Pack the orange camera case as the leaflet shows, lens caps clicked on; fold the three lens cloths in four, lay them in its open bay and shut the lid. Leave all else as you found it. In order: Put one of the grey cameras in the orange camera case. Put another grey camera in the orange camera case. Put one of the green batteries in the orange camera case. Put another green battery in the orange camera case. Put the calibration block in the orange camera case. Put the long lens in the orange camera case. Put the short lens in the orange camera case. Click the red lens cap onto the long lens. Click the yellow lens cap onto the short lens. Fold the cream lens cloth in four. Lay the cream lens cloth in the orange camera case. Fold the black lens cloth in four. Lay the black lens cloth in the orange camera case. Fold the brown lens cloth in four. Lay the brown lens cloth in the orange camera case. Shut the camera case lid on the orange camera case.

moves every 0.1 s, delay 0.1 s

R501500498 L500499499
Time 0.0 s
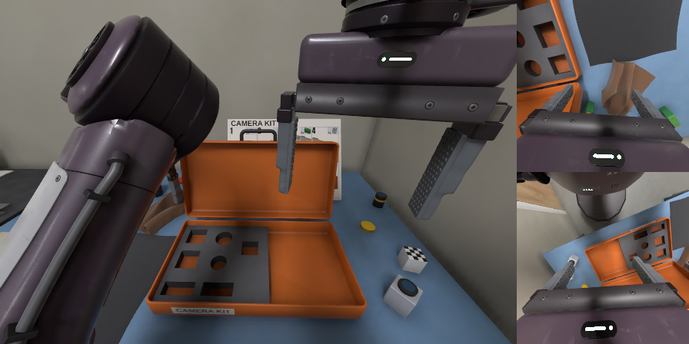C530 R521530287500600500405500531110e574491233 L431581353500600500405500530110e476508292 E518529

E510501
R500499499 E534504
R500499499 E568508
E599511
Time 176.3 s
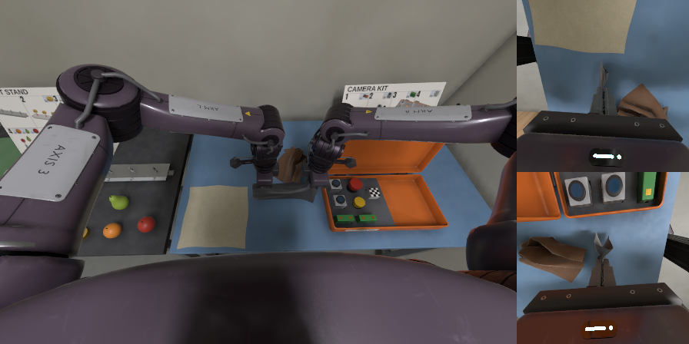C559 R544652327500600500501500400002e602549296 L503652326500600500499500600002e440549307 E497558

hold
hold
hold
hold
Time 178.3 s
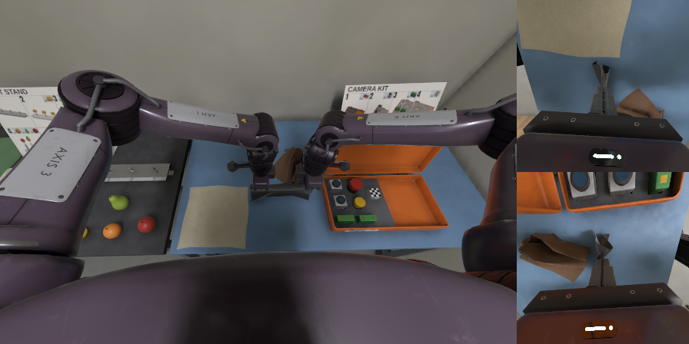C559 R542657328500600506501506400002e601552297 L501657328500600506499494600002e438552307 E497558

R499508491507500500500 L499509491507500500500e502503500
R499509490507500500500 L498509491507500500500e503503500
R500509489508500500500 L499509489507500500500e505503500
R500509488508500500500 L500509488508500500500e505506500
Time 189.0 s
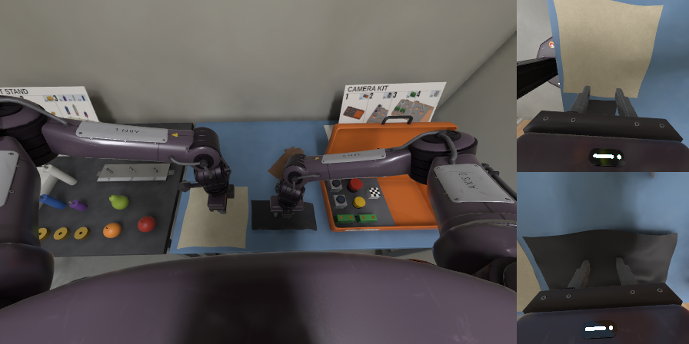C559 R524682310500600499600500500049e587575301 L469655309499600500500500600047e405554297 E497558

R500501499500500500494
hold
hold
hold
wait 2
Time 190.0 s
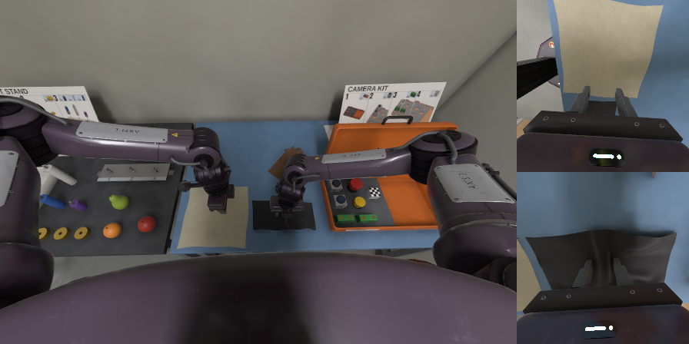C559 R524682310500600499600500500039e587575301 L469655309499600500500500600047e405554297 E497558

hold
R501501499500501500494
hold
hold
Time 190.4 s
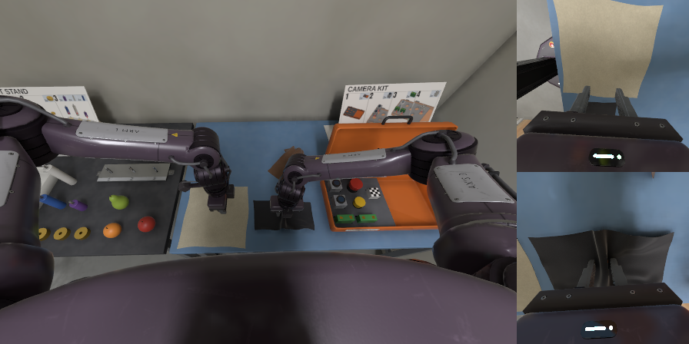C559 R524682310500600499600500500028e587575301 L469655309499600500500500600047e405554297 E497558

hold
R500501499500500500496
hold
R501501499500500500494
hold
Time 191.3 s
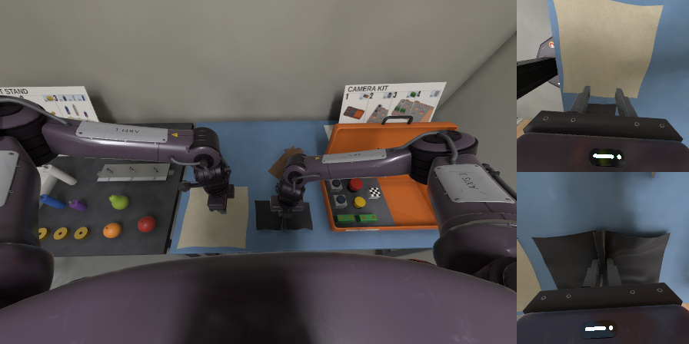C559 R524682310500600499600500500014e588575301 L469655309499600500500500600047e405554297 E497558

R501501499500500500495
hold
hold
hold
R501501498500500499495
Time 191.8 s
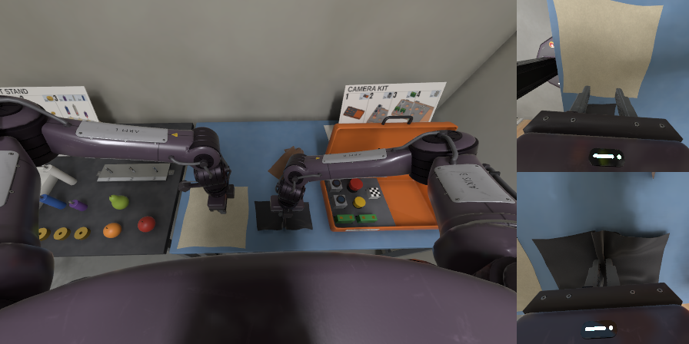C559 R524682310499600499600501500011e588575301 L469655309499600500500500600047e405554297 E497558

R501501498500500499495
hold
hold
R501501499500500500495
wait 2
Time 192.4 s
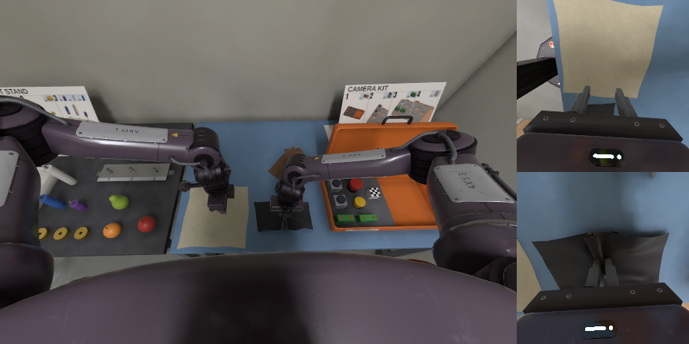C559 R524682310500600499600500500009e587575301 L470655309499600500500500600047e405554297 E497558

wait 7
R501494499
R501487499
R500480499
R500476498
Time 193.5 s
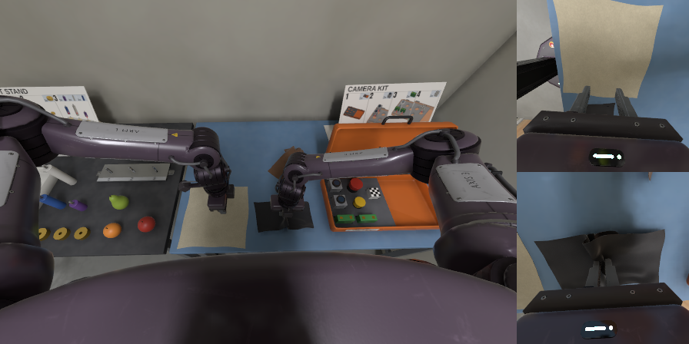C559 R524678310500600499600500500009e589573301 L469655309499600500500500600047e405554297 E497558

R500474498
R500473499
R500474499
R500475499
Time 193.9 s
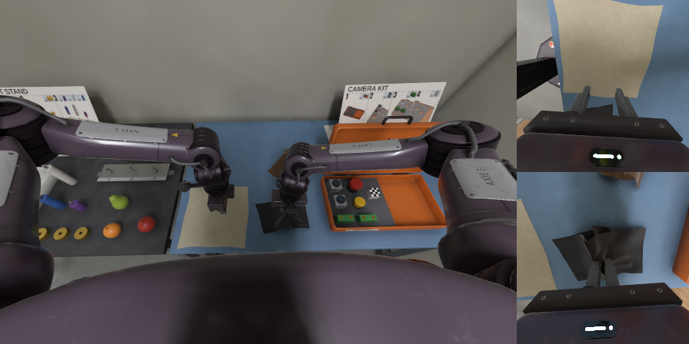C559 R524668309500600500600500500009e591569302 L469655309499600500500500600047e405554297 E497558

R501475500e502484503
R501475500e501479504
R503478500500503500500e502477503
R507481500500505500500e503477501
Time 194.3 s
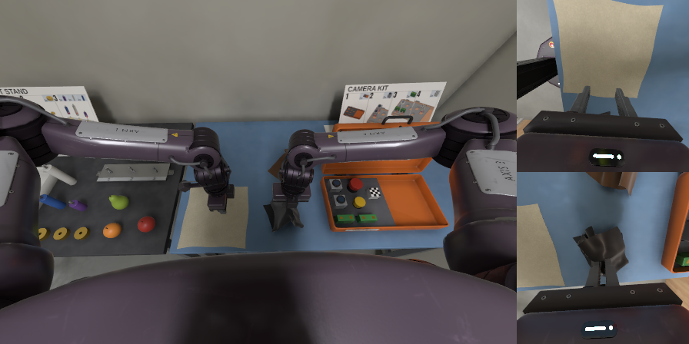C559 R524657310500600500600500500009e592562302 L469655309499600500500500600047e405554297 E497558

R509483501500507500500e505479499
R510484502500508500500
R511485502500508500500
R511487502500508500500e508488495
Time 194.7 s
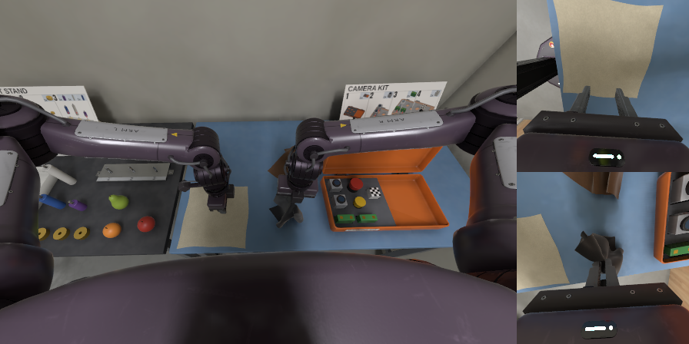C559 R528649311500600500599500490009e595553302 L469654309499600500500500600047e405554297 E497558

R508490502500506500500e504486497
R506492501500504500500e502489498
R503496500500503499500
hold
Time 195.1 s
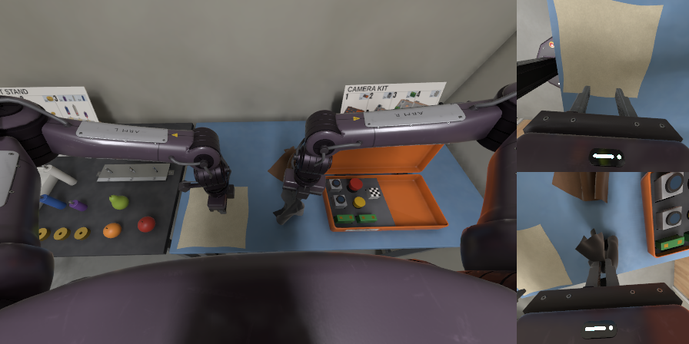C559 R532645312500600500598500479009e598548300 L469655309499600500500500600047e405554297 E497558

R499500499500500500500
hold
R500499498
hold
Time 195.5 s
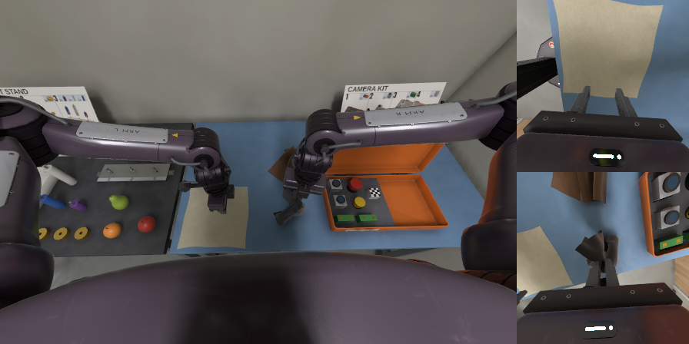C559 R531645312500600500598500479009e598548299 L469655309499600500500500600047e405554297 E497558

hold
hold
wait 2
R499500501500502500500
R498500502500505500500
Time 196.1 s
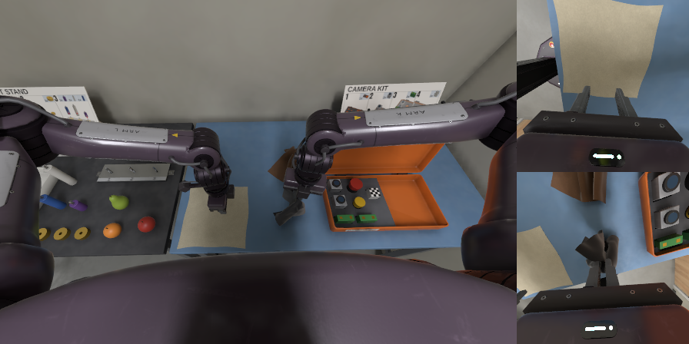C559 R532645312500600500598500479009e598548299 L469655309499600500500500600047e405554297 E497558

R497500503500508500500
R497500505500511500500
R497500506500512500500
R497500506501512500500
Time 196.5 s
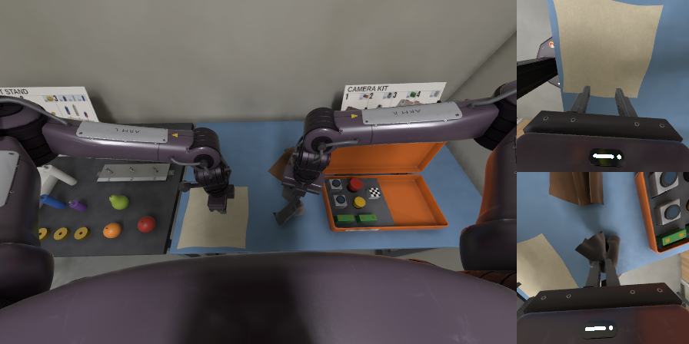C559 R531645314500600499594500467009e597549300 L469655309499600500500500600047e405554297 E497558

R497500506501513500500
R496500506500513500500
R496500506500513500500
R497500506500513500500
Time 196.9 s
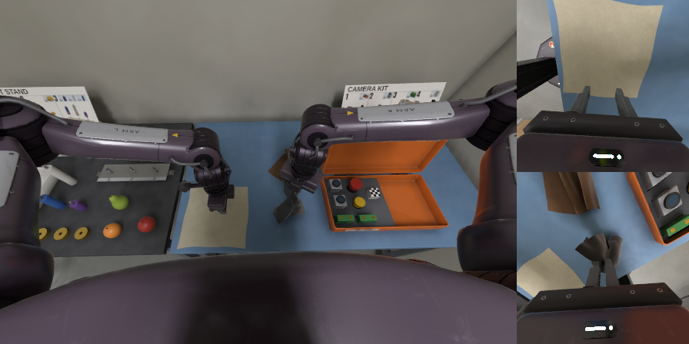C559 R529646317500600500586500449009e596550301 L469655309499600500500500600047e405554297 E497558

R497500506500513500500
R497500506500513500500
R497500506500513500500
R496500506500513500500
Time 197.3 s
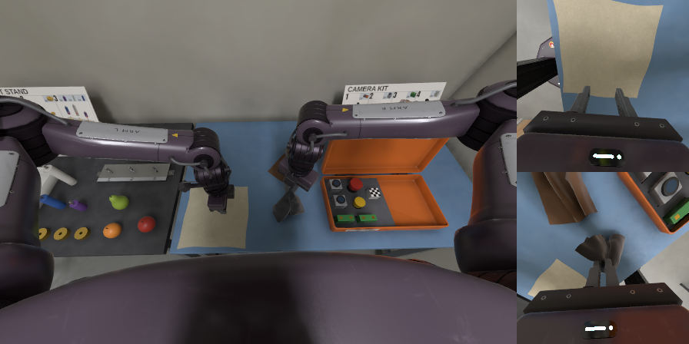C559 R528646321500600499572500431009e594551302 L469655309499600500500500600047e405554297 E497558

R496500506501512500500
R496500506501512500500e492498505
R497501506500513500500e492494505
R497500506500513500500e492492504
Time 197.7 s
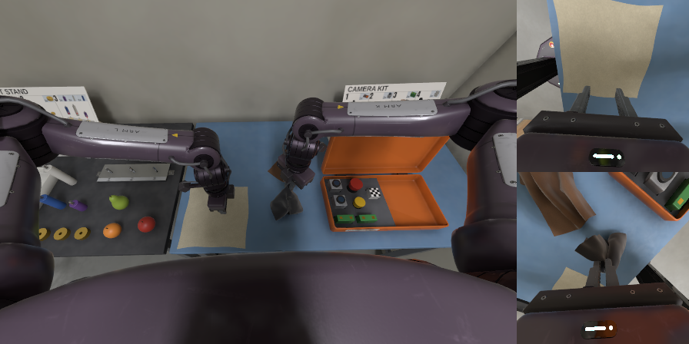C559 R526646324500600500559500420009e592551303 L469655309499600500500500600047e405554297 E497558

R497500506500513500500e494496504
R496500506500513500500e494501504
R497500505500513500500
R497500506500513500500
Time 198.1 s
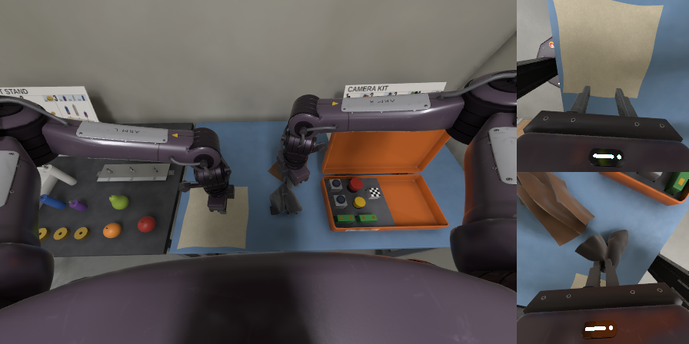C559 R525647327500600500542500409009e589550305 L469655309499600500500500600047e405554297 E497558

R496500506500513500500
R496500506501512500500
R497500506501512500500
R497501505500513500500
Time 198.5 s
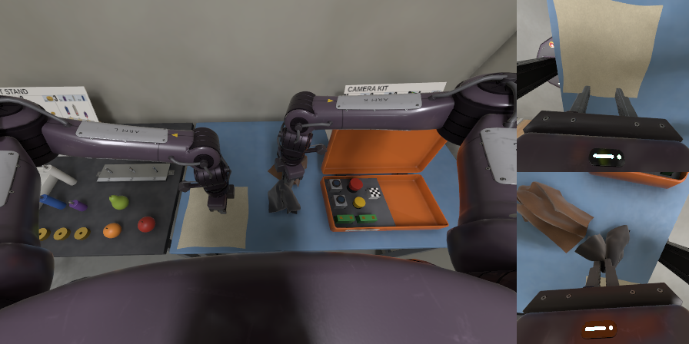C559 R523647330500600500523500403009e587551306 L469655309499600500500500600047e405554297 E497558

R498503503500511500500
R498506500502508500500
R499510496504504501500
R500514492505501501500
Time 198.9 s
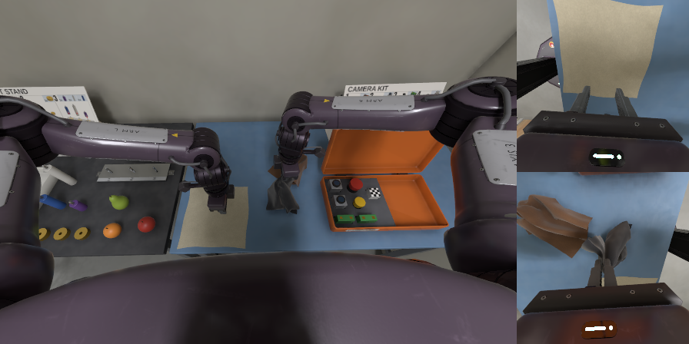C559 R522649332500600502506502400002e587554306 L470655309499600500500500600047e405554296 E497558

R501516490506500500500
R501516490507500500500
R500517488506500500500
R500516487506500501500
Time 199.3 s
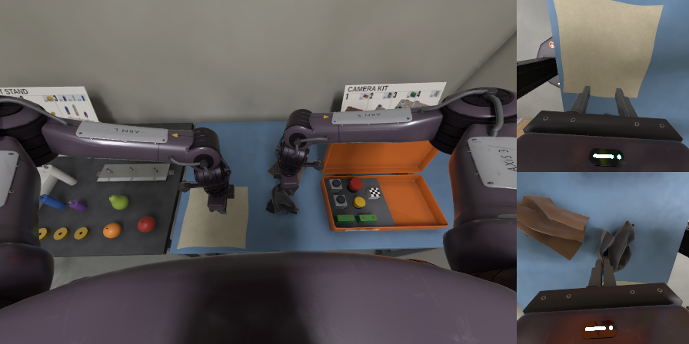C559 R522656328499600510505510401002e588557305 L469655309499600500500500600047e405554297 E497558

R500515486507500501500
R501514486508500500500
R501514485508500500500
R501513484507500501500
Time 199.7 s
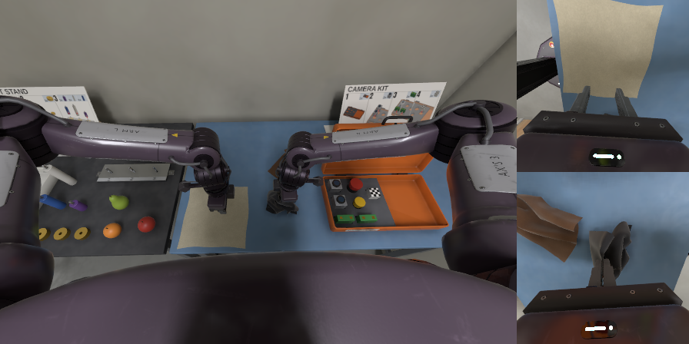C559 R522664322499598522505522402002e590563303 L469655309499600500500500600047e405554297 E497558

R501512484507500501500
R501512483507500500500
R501512483507500500500
R500511482507500501500
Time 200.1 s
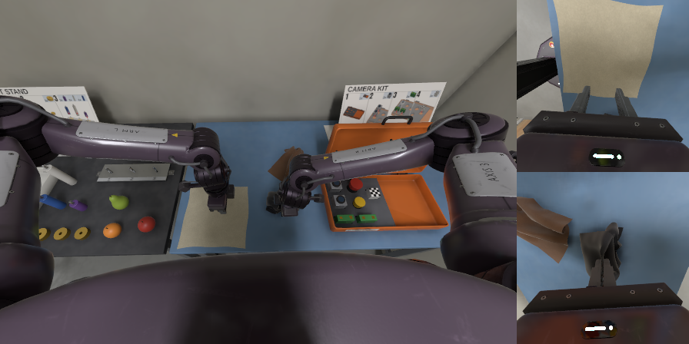C559 R523669316498595531505531405002e590567302 L469655309499600500500500600047e405554297 E497558

R500510482506500500500
R501510482506500500500
R501509481506500501500
R501508481506500501500
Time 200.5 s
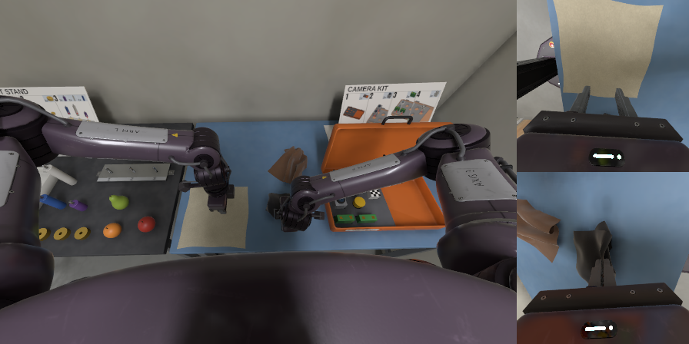C559 R523674309498592540505540408002e590572301 L469655309499600500500500600047e405554297 E497558

R501507480505500500500e493507502
R501506480504500500500
R500504482
R500502486
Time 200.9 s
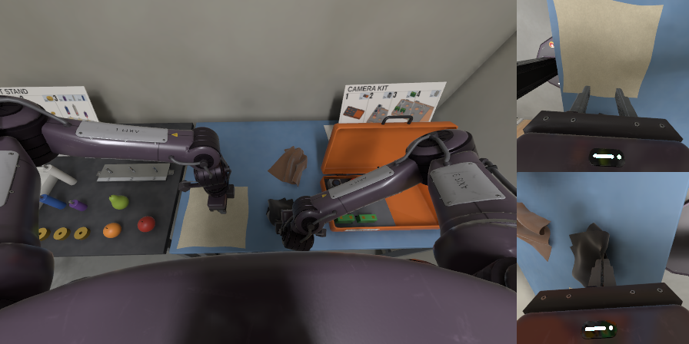C559 R524678299497588547504547412002e587576301 L469655309499600500500500600047e405554297 E497558

R500500492
hold
hold
hold
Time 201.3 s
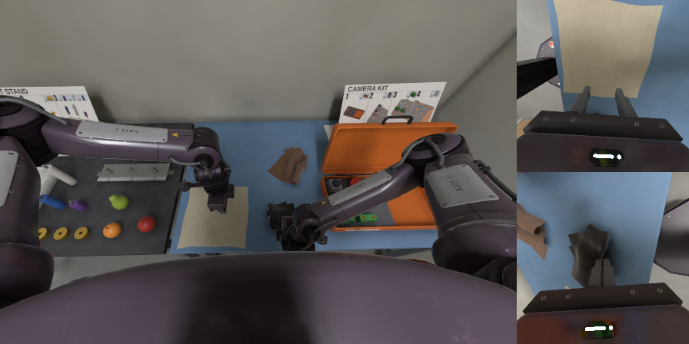C559 R524678297497588547504547412002e587577300 L469655309499600500500500600047e405554297 E497558

hold
hold
R501500499
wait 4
R500500499500500500516
hold
hold
hold
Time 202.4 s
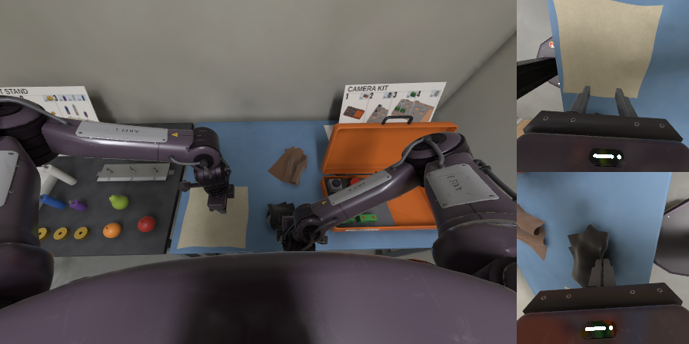C559 R524678297497588547504547412002e587577301 L469655309499600500500500600047e405554297 E497558

hold
hold
hold
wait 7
R500494495
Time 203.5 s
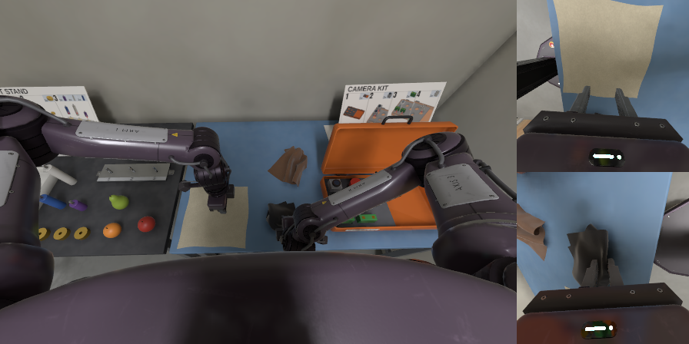C559 R524678297497588547504547412018e587577301 L469655309499600500500500600047e405554297 E497558

R500488490
R501486488
R502486489500500500503
R504486492498500500500
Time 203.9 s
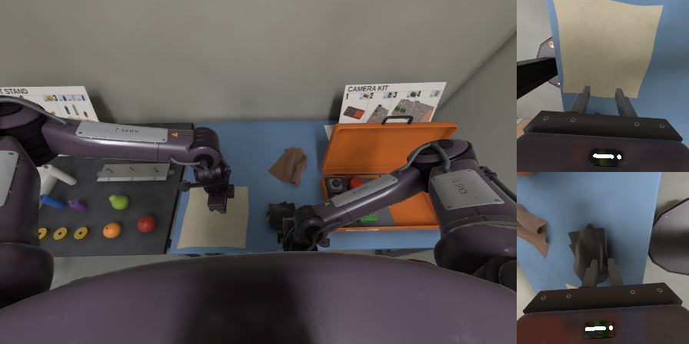C559 R524674294497588547504547412018e591579298 L469655309499600500500500600047e405554297 E497558

R507487497495500500507e517500486
R511487504491500499500e519493490
R516487509488500499510
R519486512486500499500
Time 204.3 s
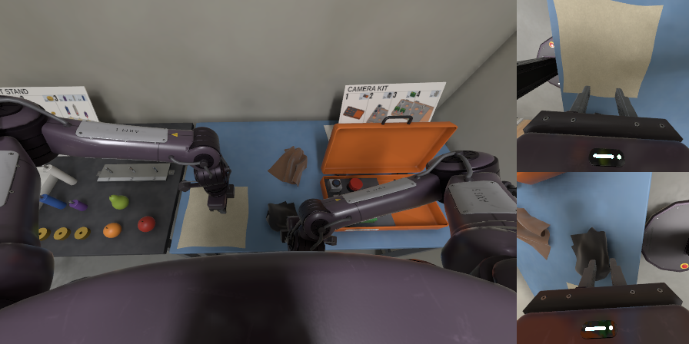C559 R528668293498593537505537407030e601577291 L469655309499600500500500600047e405554297 E497558

R520484512485500499505
R519483512485500499500
R518484511485500499503
R515487509487500499500
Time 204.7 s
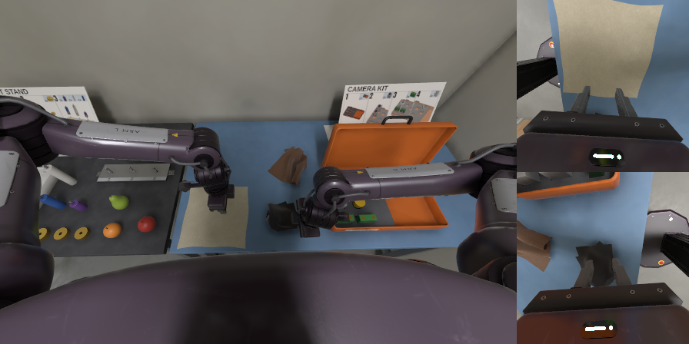C559 R537661299499599515505515401038e608567288 L469655309499600500500500600047e404554297 E497558

R512489507490500499500
R509492505493500499500
R506495503496500500500
R502497501498500500500
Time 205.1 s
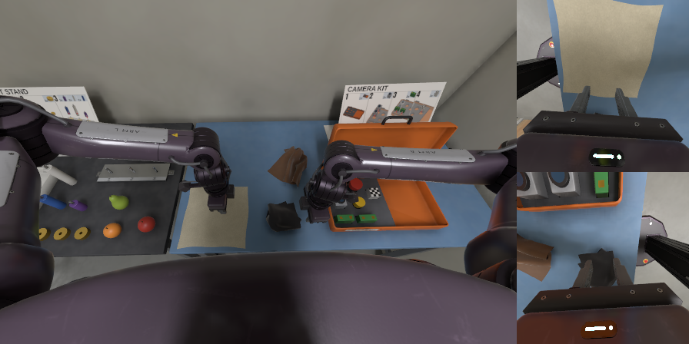C559 R542657302500600501505501400039e610564287 L469655309499600500500500600047e405554297 E497558

hold
hold
hold
R492500499e491497510 L494502499
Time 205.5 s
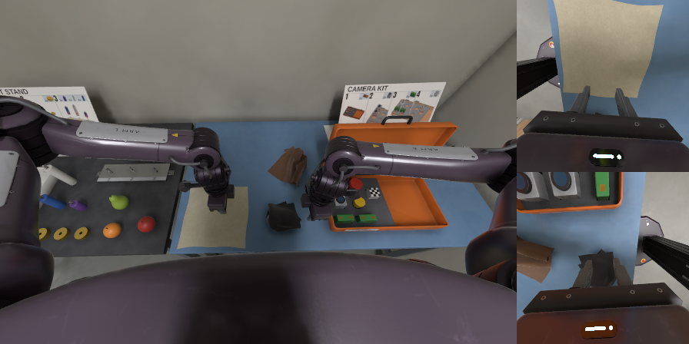C559 R542656303500600500505500400039e610564287 L469655309499600500500500600047e404554297 E497558

R484501500e484495518 L488505499
R475501502500501500500e477496523 L482507498
R467501502e469496527 L477508498
R460501503e462499529 L473510499
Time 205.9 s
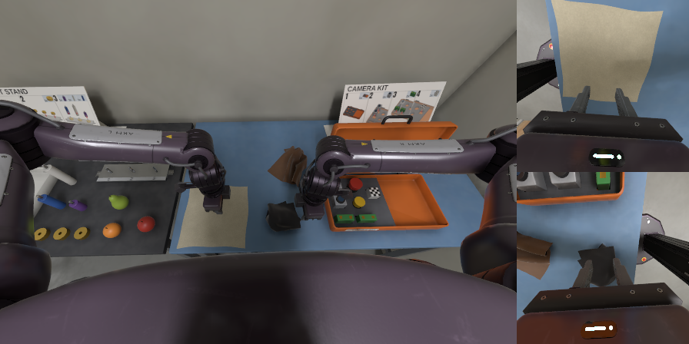C559 R536657303500600500505500400039e604562294 L465657309499600500500500600047e401554295 E497558

R455502503e455499529 L470513499
R453502503500501500500e451496527 L468513499
R453502504e452500521 L466514499
R454504504500501500500e454506515 L467514498
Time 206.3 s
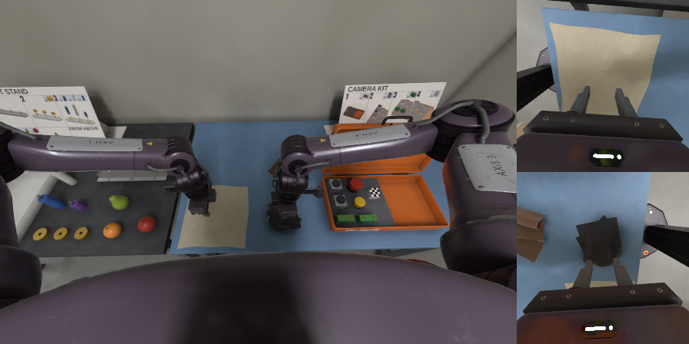C559 R514658305500600500503500400039e580561308 L450663309499600500500500600047e390556285 E497558

R456507503501501500504 L469513498
R458513503 L473512498
R460518503500501501507 L478510499
R465519503 L484509500
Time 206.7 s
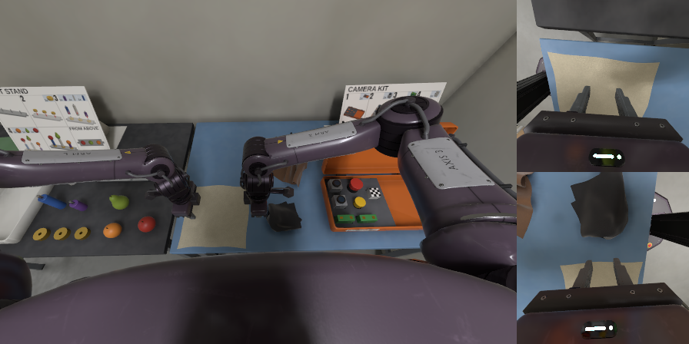C559 R495663307500600500502500400045e561567311 L437669308500600500500500600047e384557278 E497558

R472519503 L491508499
R481517502 L496508499
R489514501 L497508499500499500500
R494511500501501500500 L499508499
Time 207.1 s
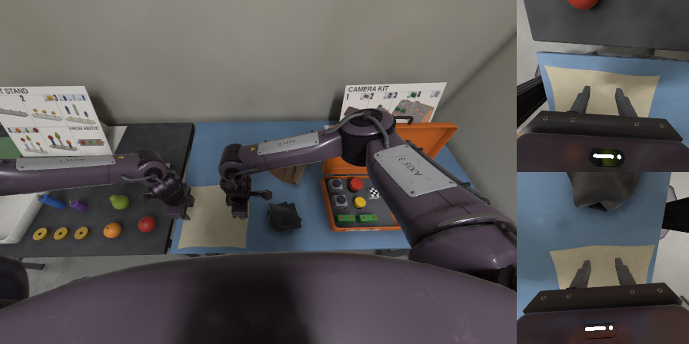C559 R483671309500600499502499400046e550572310 L433674308499600500499500600047e384558277 E497558

R497510499 L500508499500500500500
R498511499 L500508499
R500512500 L500509499
R501512499 L501509499
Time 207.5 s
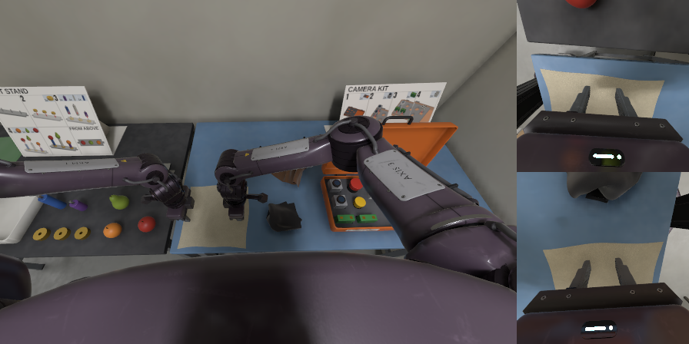C559 R482676309500600500501500400046e548574309 L432677308500600500499500600047e384560277 E497558

R501511499e496503498 L501509499e505503506
R501510499 L501508499
R501509499 L501507500
R501506499 L501504499
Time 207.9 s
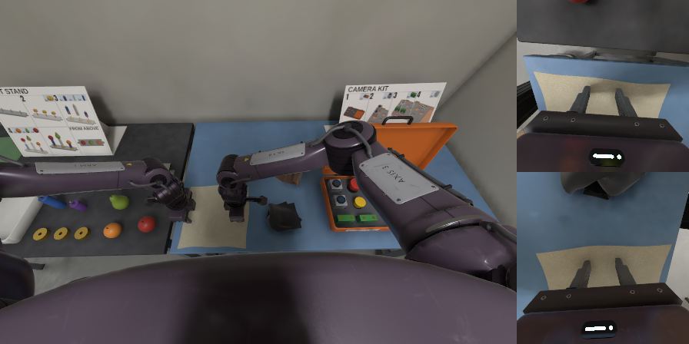C559 R482681309500600500501500400046e547577308 L432682308500600500499500600047e386562279 E497558

L500501499500500500497
R501501499
hold
L500501499500500500509
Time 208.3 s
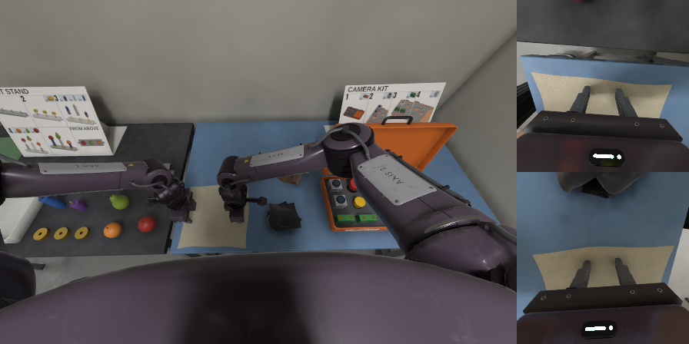C559 R481683309500600500501500400046e546577308 L432683309500600500499500600047e386562280 E497558

hold
hold
hold
L501501498
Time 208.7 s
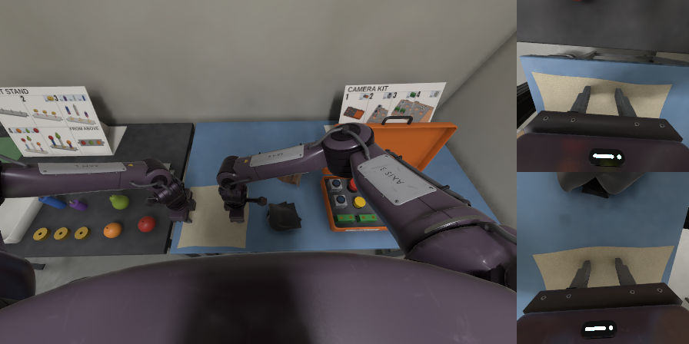C559 R481683309500600500501500400046e546577308 L432682309500600500499500600046e386562279 E497558

hold
hold
R501501499500500501494 L501501498500500500493
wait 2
R501501499500500500490 L500501499500500500504
